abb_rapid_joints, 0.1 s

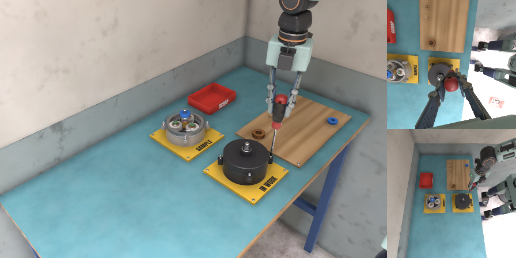R joints -33 13 -33 112 9 57 66, 444 30 1093, 0 1 -100, -94 -34 0, 31. Torso joints 418. Base. Camera 83 720 1583, 56 -57 -60, -72 -70 -1
MoveAbsJ [-32.9,13.2,-32.8,112.4,9.0,56.6,65.8], vmax, fine, tool0;
g_MoveTo 30.8;
Set_torso [417.6];
Set_base [0.0,0.0,0.0];

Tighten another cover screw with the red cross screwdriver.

MoveAbsJ [-36.7,13.7,-36.8,113.1,10.1,56.0,94.2], vmax, fine, tool0;
g_MoveTo 0.0;
